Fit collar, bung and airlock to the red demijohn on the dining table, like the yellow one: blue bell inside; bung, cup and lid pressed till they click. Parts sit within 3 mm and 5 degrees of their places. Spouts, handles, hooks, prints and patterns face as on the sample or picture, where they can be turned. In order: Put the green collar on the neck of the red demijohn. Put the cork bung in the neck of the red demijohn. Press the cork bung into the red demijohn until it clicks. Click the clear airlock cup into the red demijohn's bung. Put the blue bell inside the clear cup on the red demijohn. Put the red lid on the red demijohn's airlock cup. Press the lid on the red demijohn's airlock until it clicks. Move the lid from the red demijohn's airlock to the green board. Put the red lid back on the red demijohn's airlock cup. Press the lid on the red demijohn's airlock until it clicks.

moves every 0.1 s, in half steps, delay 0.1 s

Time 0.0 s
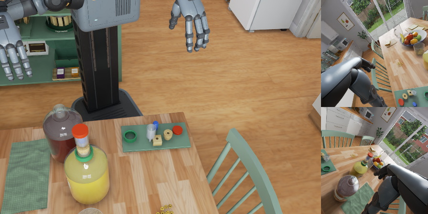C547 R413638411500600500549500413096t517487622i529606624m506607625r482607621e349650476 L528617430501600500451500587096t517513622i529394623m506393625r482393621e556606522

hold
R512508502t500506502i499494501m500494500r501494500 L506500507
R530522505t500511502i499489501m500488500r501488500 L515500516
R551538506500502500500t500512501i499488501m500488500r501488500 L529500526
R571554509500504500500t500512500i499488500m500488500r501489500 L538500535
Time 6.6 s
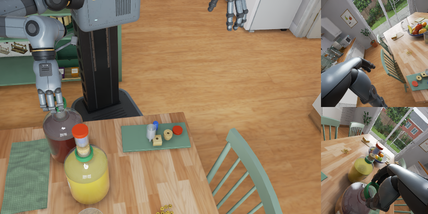C547 R436669403500600500521500402044t517514623i526574625m506576625r485569621e353646470 L562617462500600500451500587096t517513622i529394623m506393625r482393621e575612557

R501510496
R500516500
R500518500
R500520500
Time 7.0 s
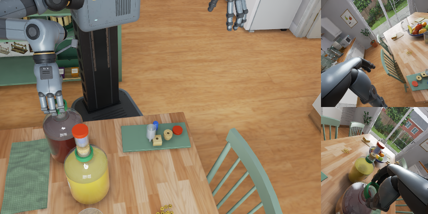C547 R437672403501600500521500402044t517514623i526574625m506576625r485569621e353647470 L562617461500600500451500587096t517513622i529394623m506393625r482393621e575612557

R500524500
R500528500
R500524500
R500520500
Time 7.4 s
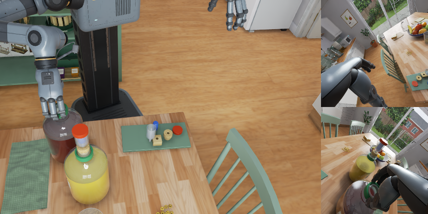C547 R437677403501600500521500402044t517514623i526574625m506576625r485569621e353649471 L562617462500600500451500587096t517513622i529394623m506393625r482393621e575612557

R499516502
R500512500
R500506500
R500506500
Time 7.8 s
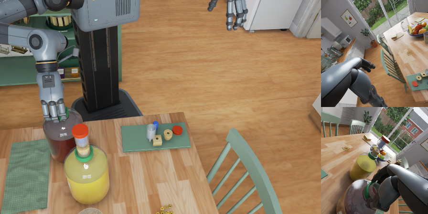C547 R437679403501600500521499402044t517514623i526574625m506576625r485569621e353650472 L561617462500600500451500587096t517513622i529394623m506393625r482393621e575612557

hold
R500506500
Rt501510499i500495499m500495499
R500504500t500503500i500498500m500498500
R500502500t500499500i500501500m500501500r500501500e497492501
Rt500499500r500502500
R500496500t500499500i500502500m500502500r500503500
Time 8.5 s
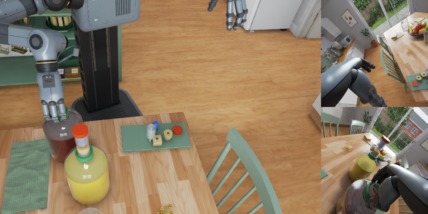C547 R437679402501600500521499402046t517513624i526574625m506576625r485569621e353650472 L562617462500600500451500587096t517513622i529394623m506393625r482393621e575612557

R500476500t500498500i500503500m500503500r500503500
R504452501t500495500i501507500m500506500r499507500
R524438505500498500500t500496500i501507500r499511500
R550434510500492500500t500499500r499510500
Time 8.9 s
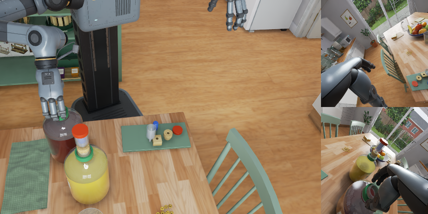C547 R437675403501600500521500402052t517510624i526578625m506580625r485573621e353648471 L561617461500600500451500587096t517513622i529394623m506393625r482393621e575612557

R577450516500488500500t500501500
R597476519500484500500t500502500
R608496520500480500500
R609510523500478500500
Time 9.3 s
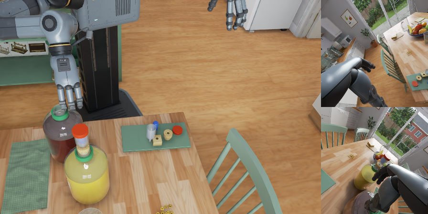C547 R452664406501600500529500404057t517509624i527583625m506583625r484583621e363646460 L561617462501600500451500587096t517513622i529394623m506393625r482393621e575612557

R607520522501476498500
R604526524501474498500
R602532523498474499500
R601538520498474499500
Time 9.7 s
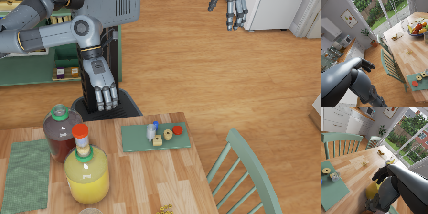C547 R476668411500600501546501411056t517510624i527583625m506583625r484583621e380653449 L562617462501600500451500587096t517513622i529394623m506393625r482393621e575612557

R599546520501472498500
R597550521501472498500
R593554519499474497500
R589560520499474497500
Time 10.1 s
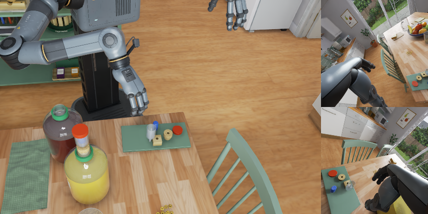C547 R498678415500600501563501422056t517510624i527583625m506583625r484583621e396659445 L562617461501600500451500587096t517513622i529394623m506393625r482393621e575612557

R585566519499474497500e558522500
R581572517501476498500
R574578514501478498500
R566586512499480497500
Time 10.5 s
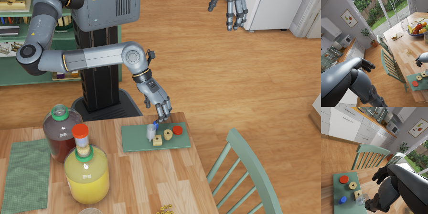C547 R517692419499600501577501436056t517510624i527583625m506583625r484583621e410664445 L562617462501600500451500587096t517513622i529394623m506393625r482393621e575612557

R554594509499482497500
R540596508501484498500
R522584504501490498500
R508564501499496497500
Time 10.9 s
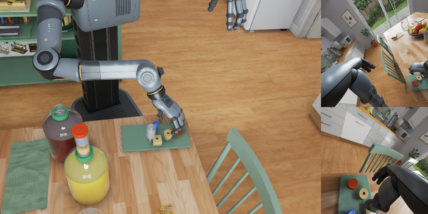C547 R530711422499600500585501448056t517510624i527583625m506583625r484583621e419671448 L562617462501600500451500587096t517513622i529394623m506393625r482393621e575612557

R500536500
R498512499500500500500
hold
hold
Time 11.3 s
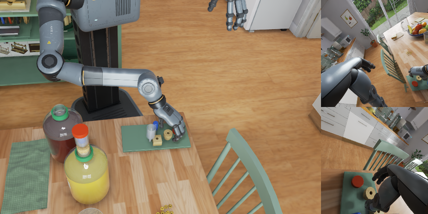C547 R531720422500600500586500449056t517510624i527583625m506583625r484583621e420674450 L561617461500600500451500587096t517513622i529394623m506393625r482393621e575612557

R498504499t500503500i500497500m500497500r500497500
R496508500t500505500i500495500m500495500r500495500
R494516500t500505500m500495500e494500500
R496520500t500505500i500495500m500495500r500495500
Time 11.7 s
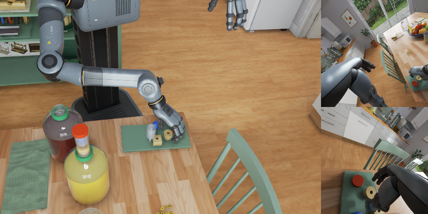C547 R530721422500600500586500449052t517512624i527581625m506581625r484581621e420675451 L562617462500600500451500587096t517513622i529394623m506393625r482393621e575612557

R497518501t500504500i500495500m500495500r500495500
R501514503t500504500i500495500m500495500r500495500
R500508500t500504500i500495500m500495500r500495500
Rt500504500i500495500m500495500r500494500
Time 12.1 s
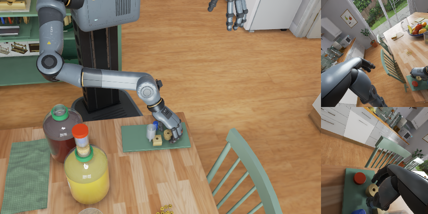C547 R530725422500600500586500449040t517518624i526574625m506574625r485575621e420675451 L562617461500600500451500587096t517513622i529394623m506393625r482393621e575612557

Rt500504500i500495500m500495500r500494500
Rt500504500i500495500m500495500r501494500
R500500500t500504500i500495500m500495500r501494500
Rt500504499i500498499m500499499
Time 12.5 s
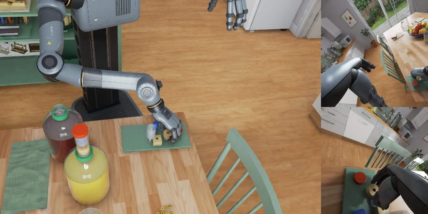C547 R530725422500600500586500449031t517521624i526569625m506568625r486567621e420675451 L562617462500600500451500587096t517513622i529394623m506393625r482393621e575612557

Rt501516496i499493498m500497498
Rt502526492i499488496m500494497
R500496500t503528491i499485495m500492497
R500478500i499484495m500490497r500499500
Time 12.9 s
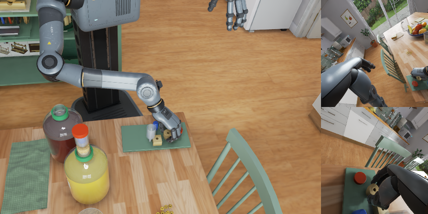C547 R530725422500600500586500449027t517524623i525568624m506568624r486563621e420675451 L562617462500600500451500587096t517513622i529394623m506393625r482393621e575612557

R498452499500502500500
R492424499500506500500
R484406496500510500500i499485496m500488496
R475396493500516500500
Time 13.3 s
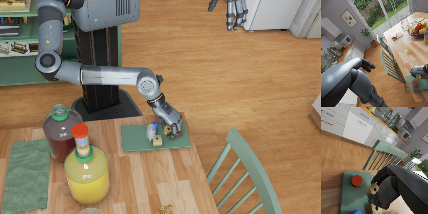C547 R529716422500600500585500447026t516525623i525567624m506569625r486562621e419673449 L562617461500600500451500587096t517513622i529394623m506393625r482393621e575612557

R464392493500518500500e477460481
R452398491500520500500e468460482
R443406487502522501500e465464485
R433414486501524503500
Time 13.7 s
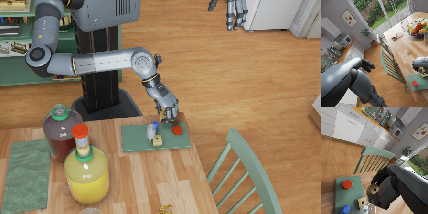C547 R522693420501600500577499437026t516525623i525567624m506569625r486562621e413665445 L562617462500600500451500587096t517513622i529394623m506393625r482393621e575612557

R425418485501524503500
R417428482499526502500
R413436483499526502500
R407444481502526501500
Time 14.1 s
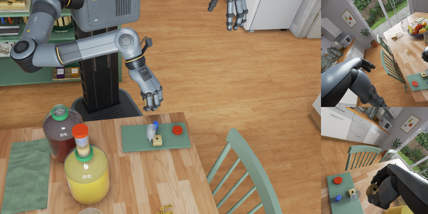C547 R506675417500600500564500424026t516525623i525567625m506569625r486562621e403658444 L562617462500600500451500587096t517513622i529394623m506393625r482393621e575612557

R401452479502526501500
R399466480501526503500e426474515
R395472478501526503500e424474521
R393476478501526503500
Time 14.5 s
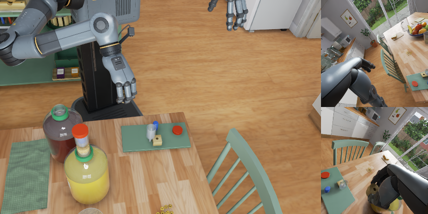C547 R485665413500600500548500413026t516525623i525567625m506568625r486562621e389653446 L562617461500600500451500587096t517513622i529394623m506393625r482393621e575612557

R392482479501524503500
R393490478500522500500
R393498478500520500500
R392508479501516503500
